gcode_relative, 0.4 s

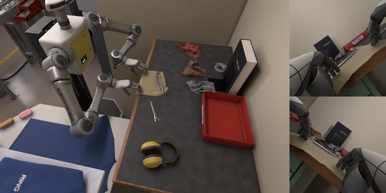R 486 -97 912, 54 9 -84, 83 14 54, 86, tips 10 -1 134, 25 100 135, 6 103 135, -11 101 132. L 493 78 917, 58 -9 -81, -80 12 -58, 66, tips 12 -10 134, 25 -93 136, 6 -92 135, -11 -92 131. Base. Camera 727 -835 1820, -14 61 -78, 98 21 -1

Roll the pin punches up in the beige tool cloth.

T1 G91 G1 X12.6 Y2.3 Z2.1 A0.2 B-1.1 C-0.4 S71.7
T1 M100 (thumb) 0.9 7.4 -0.3
T1 M100 (index) -0.1 -5.1 0.0
T1 M100 (middle) -0.1 -6.1 0.0
T1 M100 (ring) 0.1 -5.4 0.0
T2 G91 G1 X8.5 Y-2.3 Z1.4 A-0.1 B-0.4 C0.5 S59.2
T2 M100 (thumb) -0.3 -6.3 0.1
T2 M100 (index) 0.0 2.9 0.0
T2 M100 (middle) 0.0 1.0 0.0
T2 M100 (ring) 0.1 3.3 0.0
